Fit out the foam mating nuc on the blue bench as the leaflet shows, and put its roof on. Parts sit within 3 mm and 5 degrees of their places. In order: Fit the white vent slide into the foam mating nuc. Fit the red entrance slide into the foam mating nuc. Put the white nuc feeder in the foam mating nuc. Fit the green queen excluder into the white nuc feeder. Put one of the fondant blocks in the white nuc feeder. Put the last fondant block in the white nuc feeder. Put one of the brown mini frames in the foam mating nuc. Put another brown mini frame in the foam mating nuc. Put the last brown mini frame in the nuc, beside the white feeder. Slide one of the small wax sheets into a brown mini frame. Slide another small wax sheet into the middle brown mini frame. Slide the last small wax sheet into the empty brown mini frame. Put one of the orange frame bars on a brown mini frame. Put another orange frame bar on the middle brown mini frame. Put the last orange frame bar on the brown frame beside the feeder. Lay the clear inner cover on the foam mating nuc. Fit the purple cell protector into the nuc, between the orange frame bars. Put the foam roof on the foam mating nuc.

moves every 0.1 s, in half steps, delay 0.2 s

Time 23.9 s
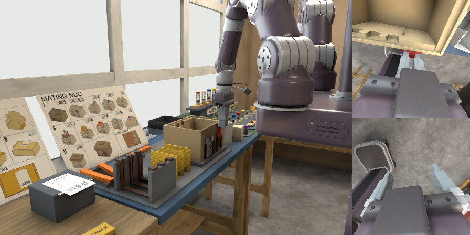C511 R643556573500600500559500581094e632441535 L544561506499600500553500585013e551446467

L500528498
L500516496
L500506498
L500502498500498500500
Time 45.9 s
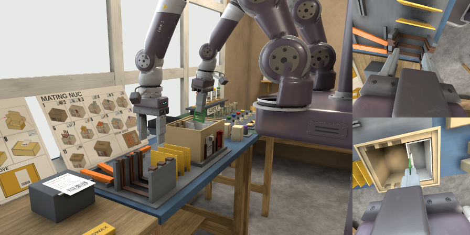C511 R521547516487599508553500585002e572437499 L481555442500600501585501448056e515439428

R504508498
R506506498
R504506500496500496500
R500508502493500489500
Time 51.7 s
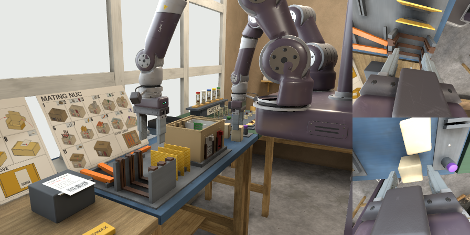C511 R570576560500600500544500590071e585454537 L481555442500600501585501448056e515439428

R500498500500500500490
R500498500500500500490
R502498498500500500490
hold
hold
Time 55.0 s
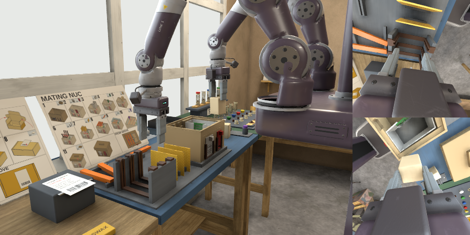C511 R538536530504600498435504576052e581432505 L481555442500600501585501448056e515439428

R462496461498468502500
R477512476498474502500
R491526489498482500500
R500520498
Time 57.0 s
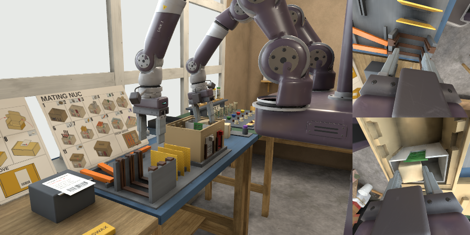C511 R527561521518598490416520551052e560452510 L481555442500600501585501448056e515439428

hold
R504506500
R504516500
R504522498
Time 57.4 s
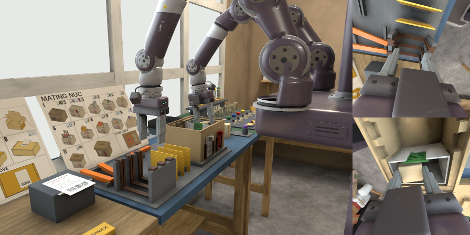C511 R527561521517598490416520551052e560452509 L481555442500600501585501448056e515439428

R504522498
R504518498
R504514498
hold
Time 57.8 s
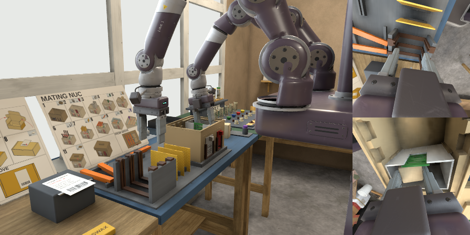C511 R528566521517598490416520551052e558456510 L481555442500600501585501448056e515439428

R502500500500500500510
R502498500500500500503
hold
hold
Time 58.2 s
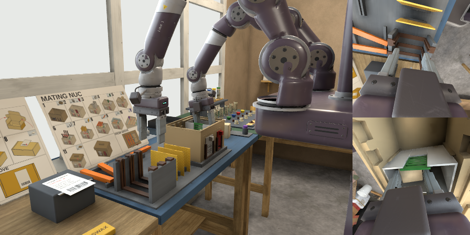C511 R528568521517598490416520551062e558457510 L481555442500600501585501448056e515439428

hold
hold
R502478500
R502456500
R502442500
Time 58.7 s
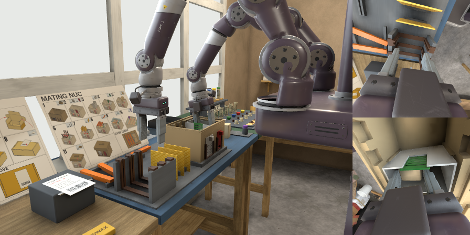C511 R528568520518598490416520551055e558457510 L481555442500600501585501448056e515439428

R504440502
R509444513500498500500
R518454529502498502500
R533478552502496504500
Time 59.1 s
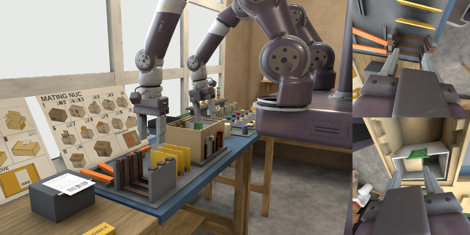C511 R528556521517598490416520551055e562450509 L481555442500600501585501448056e515439428

R543498573503494508527
R549510585503494508500
R550512587505494508500
R548512587505494508500
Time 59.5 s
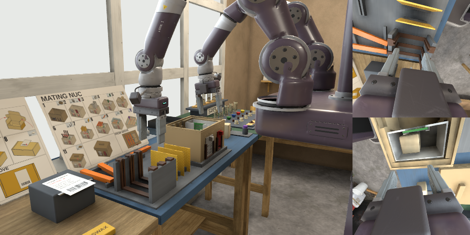C511 R535552534513599492414515548082e569445513 L481555442500600501585501448056e515439428

R548512587505494508500
R550512587507494509500
R551512585507494509500
R547512583505494508500
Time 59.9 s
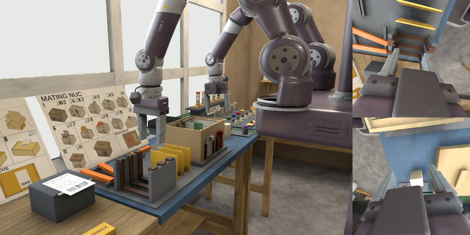C511 R547555556506600496411507544082e577446526 L481555442500600501585501448056e515439428

R543512577505494508500
R531520554
R518528529504498502500
R507520512
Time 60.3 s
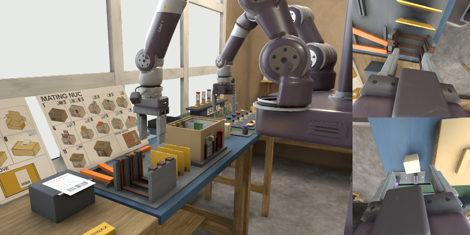C511 R555558571500600499409501541082e582448533 L481555442500600501585501448056e515439428

hold
hold
hold
R502520498502502500490
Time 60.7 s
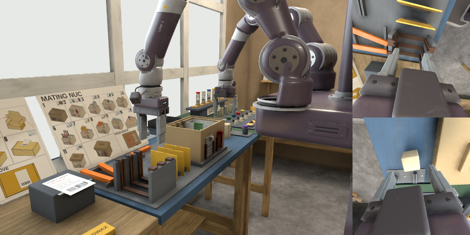C511 R556562573500600500408500540082e583452536 L481555442500600501585501448056e515439428

R502540500
R502546500502502502500
R502542500
R502536498
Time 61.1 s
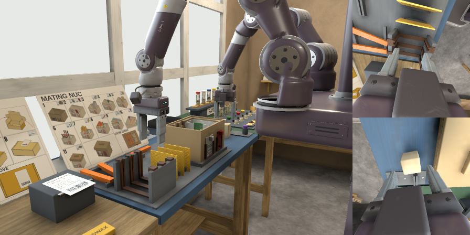C511 R556567573500600500409500541072e582454537 L481555442500600501585501448056e515439428

R502528498
R502516498
hold
hold
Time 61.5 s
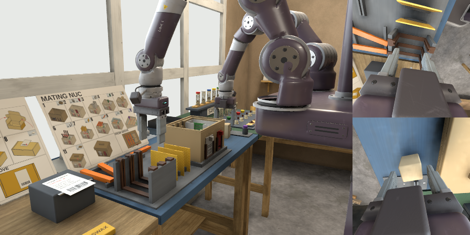C511 R556575573499600501409499542072e580461540 L481555442500600501585501448056e515439428

R500498498500500500460
R500498498500500500460
R502498498500500500460
R502498498500500500490
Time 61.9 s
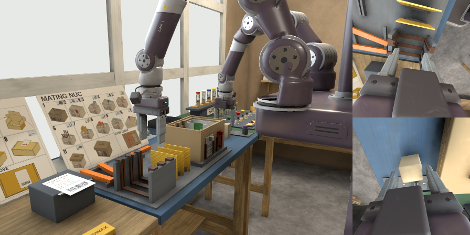C511 R556575573499600501409499542054e580461540 L481555442500600501585501448056e515439428

R502498498500500500490
R502498498500500500490
hold
hold
hold
R500498500
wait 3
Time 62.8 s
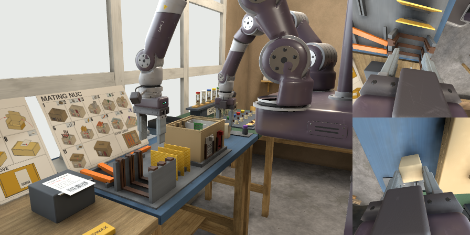C511 R556575573499600501409499542052e580461540 L481555442500600501585501448056e515439428

R502476498
R500452496
R493428488
R486412475
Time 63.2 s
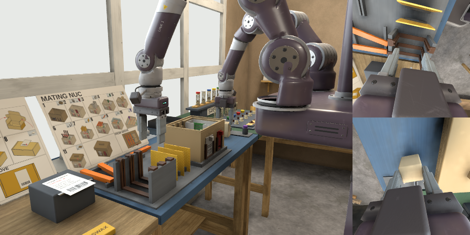C511 R556571573499600501409499542052e581457539 L481555442500600501585501448056e515439428

R471416458502502504500
R458430441503504508500
R449442428503506508500
R447448424503506508500
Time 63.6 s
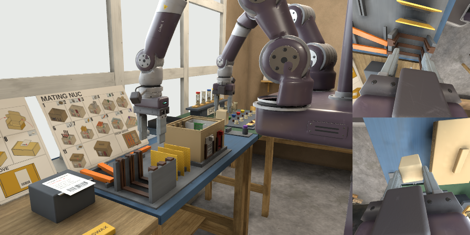C511 R551556567497600502410496543052e582447531 L481555442500600501585501448056e515439428

R445452426503506508500
R445452426501506508500
R445452424501504508500
R447452424503504508500
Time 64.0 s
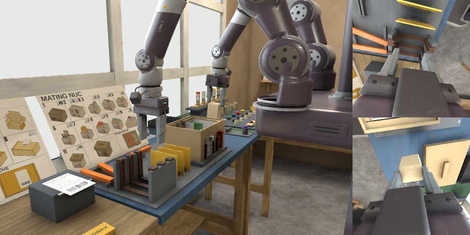C511 R540545551491599506412489547052e582438518 L481555442500600501585501448056e515439428

R447452424503506508500
R447454426503506508500
R454470437501504508500
R463490449501502508500
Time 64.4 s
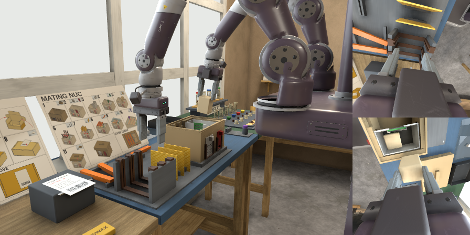C511 R528535534486599510415483550052e582433506 L481555442500600501585501448056e515439428

R478518468
R491536483500502502500
R498528494
hold
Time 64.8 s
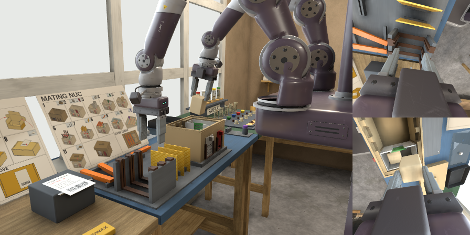C511 R521537525482598511417479551052e579433501 L481555442500600501585501448056e515439428

hold
hold
R502508500502500502500
R502520500
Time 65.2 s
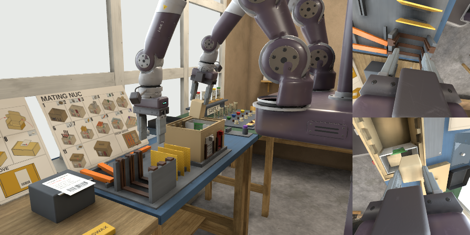C511 R521539525482598511417479551052e578434501 L481555442500600501585501448056e515439428

R502524500
R502526500
R504538500
R504550498
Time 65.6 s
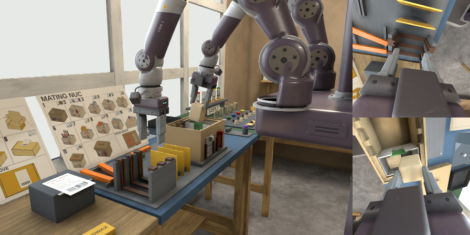C511 R521544525482598512417478551052e575437502 L481555442500600501585501448056e515439428

R502550498
R502540500
R506538498
R508528497
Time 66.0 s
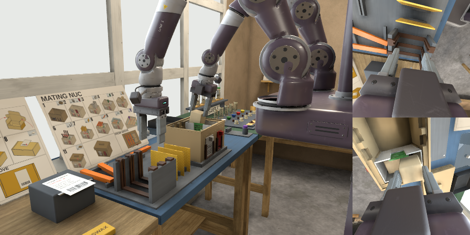C511 R520551525481597512417477551053e572440503 L481555442499600501585501448056e515439428

R506520498500500500490
R506516498500500500490
R506514498498500500490
hold
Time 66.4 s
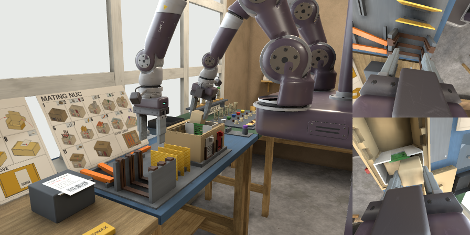C511 R520554525481597512417477551052e570442504 L481555442500600501585501448056e515439428

hold
hold
R506490498
R506468498
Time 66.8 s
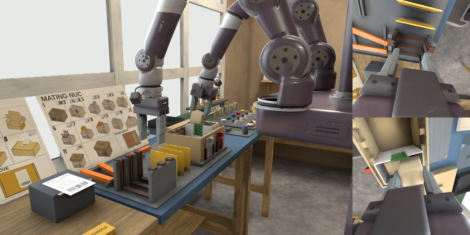C511 R520554525481597512417477551052e570442504 L481555442500600501585501448056e515439428

R502442500
R504432500 L504496498500500500500
R506436502 L504498498
R511446509500500498500
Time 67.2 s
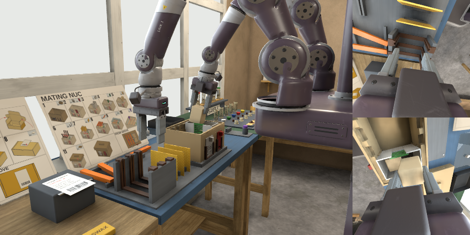C511 R521546525481598511417478551052e574438503 L481555442500600501585501448056e515439428

R528470528496500494500
R547492549495500492500
R564506564493500488500
R573514573491502485500
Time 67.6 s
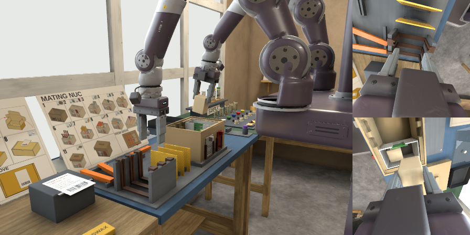C511 R525538529484598509416481551052e580433502 L481555442500600501585500448056e515439428

R573528573491502483500
R568542567491500483500
R555564552495500490500
R538584537
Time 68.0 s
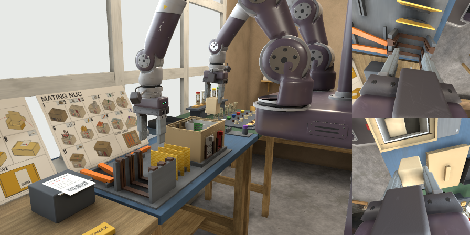C511 R541544546496600501415496553052e581437516 L481555442500600501585501448056e515439428

R523596520500500498500
R512598507
R504588502502500500500
R502568498
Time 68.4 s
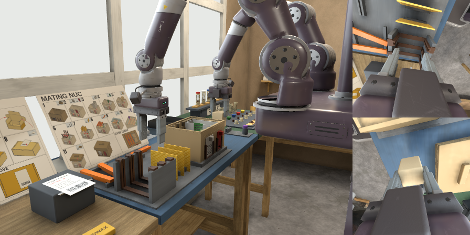C511 R546562552499600500415499553052e577446524 L481555442500600501585501448056e515439428

R500536498
hold
R502498498
hold
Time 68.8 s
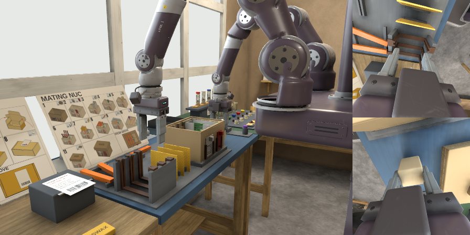C511 R546575552499600500415499553052e572456529 L481555442500600501585500448056e515439428

hold
R500504498
R500512498
R502514500
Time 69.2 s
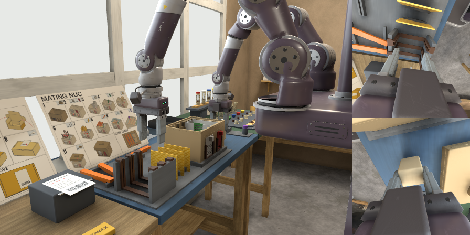C511 R546575552499600500415499553052e572457529 L481555442500600501585500448056e515439428

R502512500500500500518
hold
hold
hold
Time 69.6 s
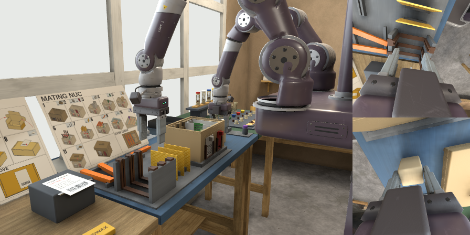C511 R546578552499600500415499553070e571459530 L481555442500600501585500448056e515439428

R502496498
R502476498
R500452498
R496430494
R491418485500500500460
